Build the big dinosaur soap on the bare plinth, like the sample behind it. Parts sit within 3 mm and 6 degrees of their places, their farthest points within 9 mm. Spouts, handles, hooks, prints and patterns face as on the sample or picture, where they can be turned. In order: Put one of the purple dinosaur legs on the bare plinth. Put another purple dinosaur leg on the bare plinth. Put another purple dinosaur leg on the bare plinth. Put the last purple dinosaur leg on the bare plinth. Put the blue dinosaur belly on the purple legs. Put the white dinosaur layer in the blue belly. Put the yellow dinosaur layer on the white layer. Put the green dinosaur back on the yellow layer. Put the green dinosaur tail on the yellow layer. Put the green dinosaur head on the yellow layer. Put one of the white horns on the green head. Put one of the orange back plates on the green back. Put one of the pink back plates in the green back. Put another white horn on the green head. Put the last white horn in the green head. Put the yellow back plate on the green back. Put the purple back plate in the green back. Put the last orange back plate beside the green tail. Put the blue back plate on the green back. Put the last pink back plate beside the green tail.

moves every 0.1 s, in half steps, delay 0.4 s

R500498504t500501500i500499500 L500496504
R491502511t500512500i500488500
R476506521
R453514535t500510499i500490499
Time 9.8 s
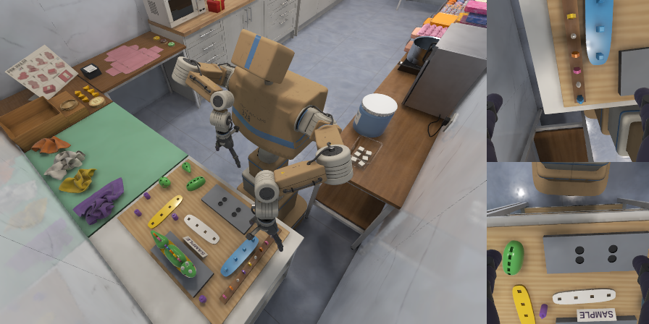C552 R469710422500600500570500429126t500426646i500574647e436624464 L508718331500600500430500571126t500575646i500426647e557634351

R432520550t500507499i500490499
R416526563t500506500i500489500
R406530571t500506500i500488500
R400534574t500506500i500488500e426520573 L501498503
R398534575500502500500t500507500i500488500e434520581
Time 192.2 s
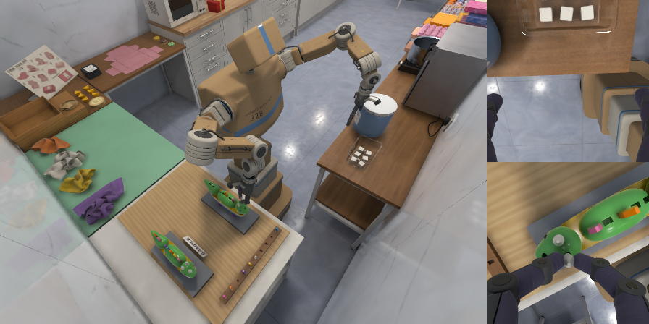C552 R484729376475597492467499594006t500489646i500512646e459632369 L636718491500600500435500424126t500575646i500426647e612634538

R497510501
R497508501
hold
R497496501
hold
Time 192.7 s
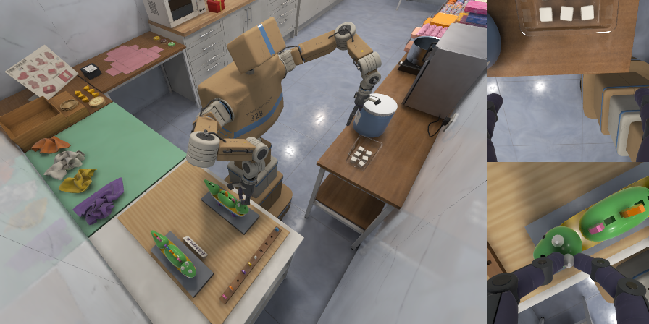C552 R484731376475597492467499594006t500489646i500512646e460633368 L636718491500600500435500424126t500575646i500426647e612634538

hold
hold
hold
hold
Rt500507497i500489496
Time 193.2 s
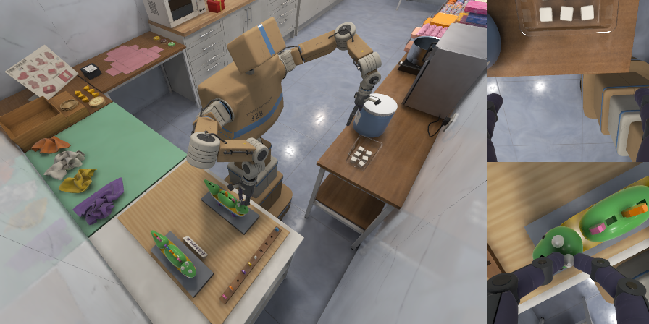C552 R484732376475597492467499594006t500489646i500512646e460634368 L636718491500600500435500424126t500575646i500426647e612634538

Rt500501500i500499500
Rt500498500i500502500
Rt500496500i500504500
Rt500494499i500505499
Rt500494500i500505500
Rt500497500i500503500
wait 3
R499488502
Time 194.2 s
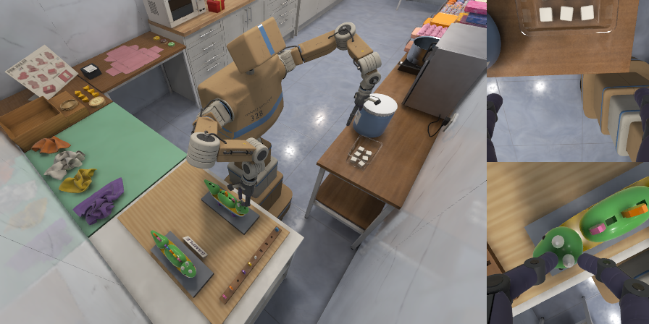C552 R484732376475597492467499594020t500481646i500518647e460634368 L636718491500600500435500424126t500575646i500426647e612634538

R499470502
R499456502
R497448501
R500458489500498500500
R506484470501498498500
R513512447503496497500
R517536423505492493500
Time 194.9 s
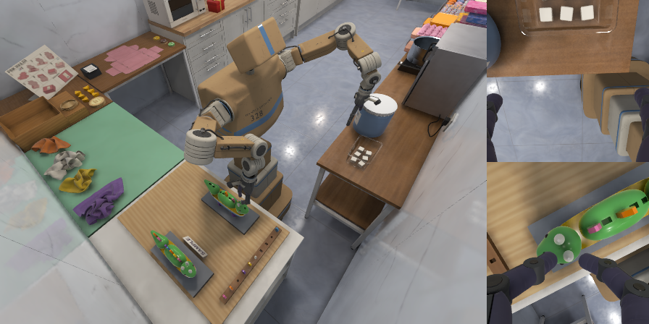C552 R484726376476597492467500594020t500481646i500518647e458631369 L636718491500600500435500424126t500575646i500426647e612634538

R520550409505488487500
R519560402506484485500
R520566398505482483500e501564477
R522568394505480483500e499578476
R520568398505480483500e513584479
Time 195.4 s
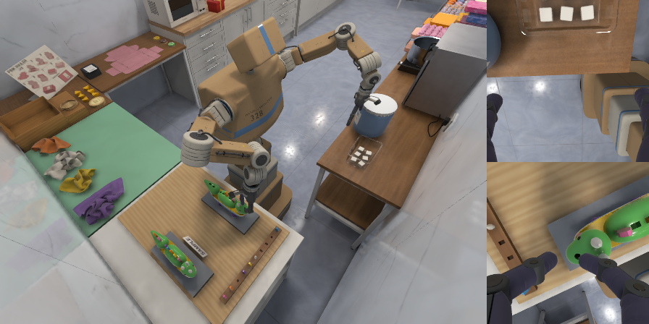C552 R488727363479598494463498593020t500481646i500518647e455632368 L636718491500600500435500424126t500575646i500426647e612634538

R518572404503482482500e523582486
R518572419502486484500e538576492
R512564444500492489500e540564497
R507550468498496495500e535550499
R504534486e524530504
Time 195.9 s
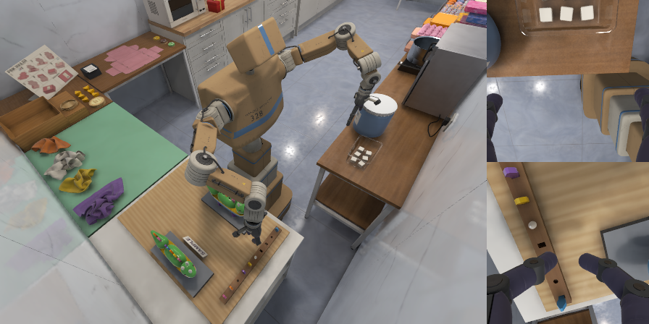C552 R494745336494600499448497585020t500481646i500519647e456649363 L635718490500600500435500424126t500575646i500426647e612634538

R503518497e516518502
R499506502e507510503
Re506504500
hold
hold
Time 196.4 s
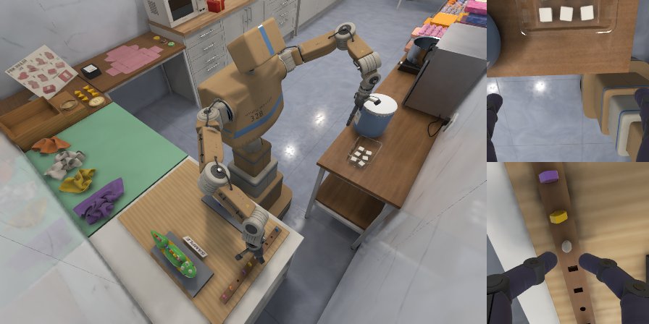C552 R497759325500600501443499582020t500481646i500519647e464663362 L635718490500600500435500424126t500575646i500426647e612634538

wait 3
R500496504
hold
hold
R498496504
hold
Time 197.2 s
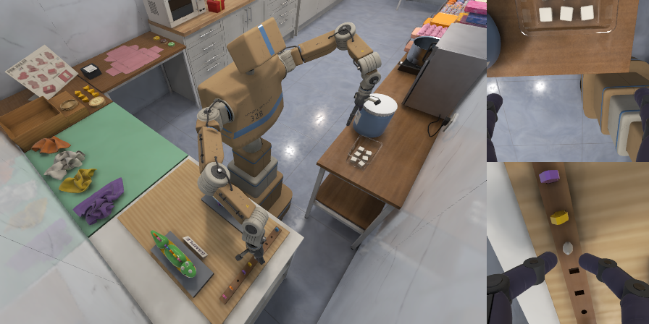C552 R497760325500600500443500582020t500481646i500519647e464664362 L635718490500600500435500424126t500575646i500426647e612634538

hold
R498506504
R498518504
R498526504
R497526503
R498520504
R497514503
hold
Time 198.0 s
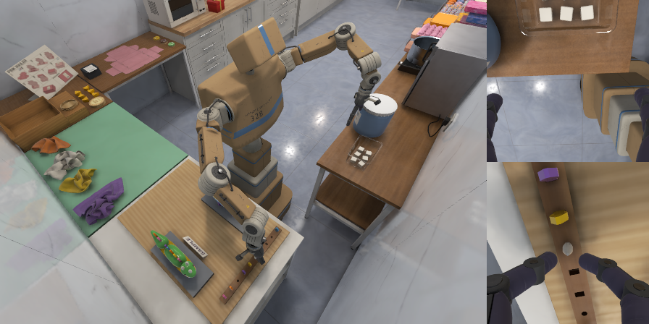C552 R497761325500600500443500582020t500481646i500519647e464665362 L635718490500600500435500424126t500575646i500426647e612634538

R499500502
hold
R498496504
hold
hold
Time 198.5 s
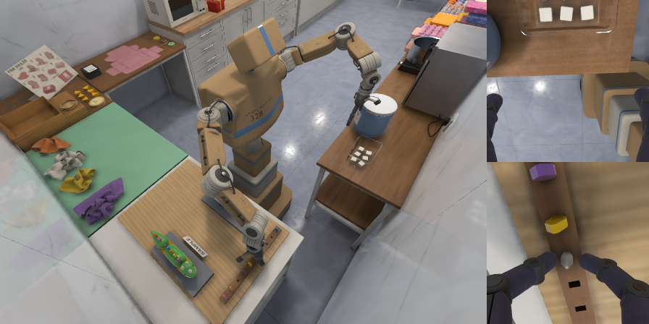C552 R497767325500600500443500582020t500481646i500519647e466669362 L635718490500600500435500424126t500575646i500426647e612634538

Rt500504500i500495500
hold
Rt500504500i500495500
Rt500504500i500495500
Rt500504500i500495500
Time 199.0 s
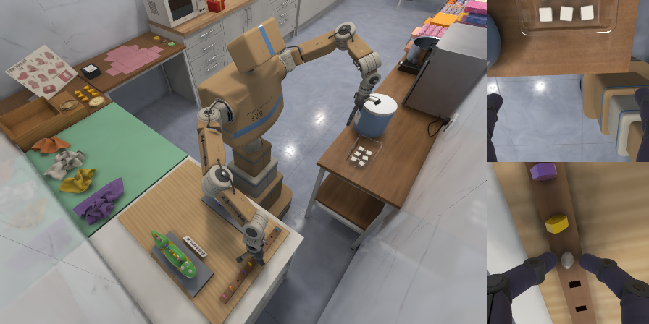C552 R497767325500600500443500582020t500481646i500518647e466669362 L635718490500600500435500424126t500575646i500426647e612634538

Rt500499500i500499500
Rt500504498i500493497
Rt500509496i500486493
Rt500513494i500481491
hold
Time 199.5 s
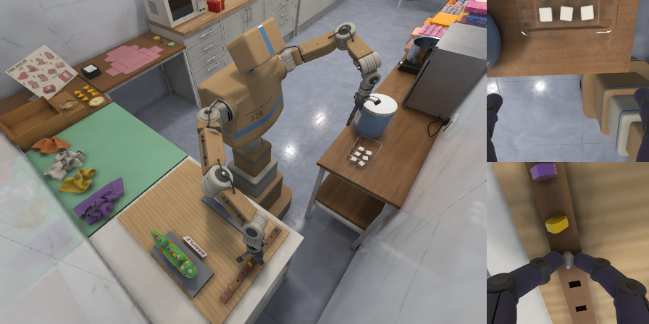C552 R497767325500600500443500582009t500487646i500513647e466669362 L635718490500600500435500424126t500575646i500426647e612634538

Rt500512495
hold
hold
R498480504
R499462508
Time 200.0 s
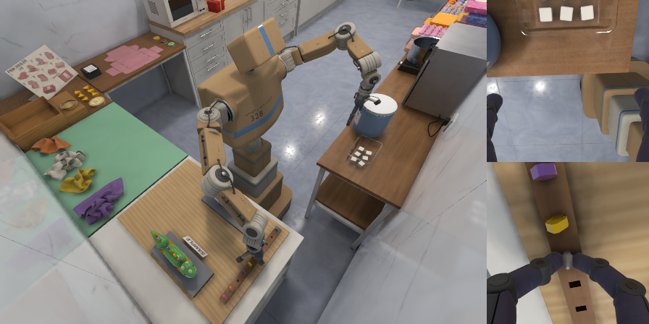C552 R497767325500600500443500582006t500488645i500511646e466669362 L635718490500600500435500424126t500575646i500426647e612634538

R493446527500510500500
R489438547500524500500
R485434563500546500500
R483438573500564500500
R483440577502572501500e453472504
R483442577502572501500e463464506
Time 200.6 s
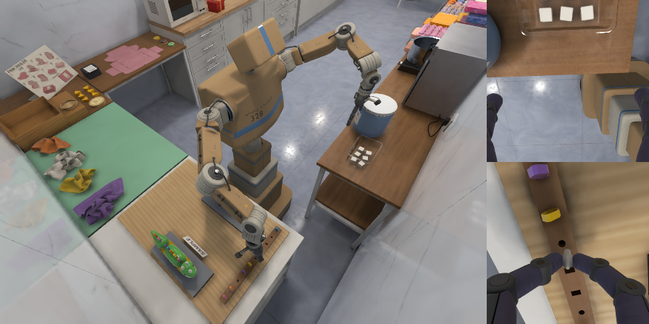C552 R496759329500600500447500585006t500488645i500511646e462665362 L636718490500600500435500424126t500575646i500426647e612634538

R482444579502574501500e466462508
R482446579502574501500e475464509
R482444579502574501500e476462510
R481444579504570502500e483464510
R484452569504550502500e492466510
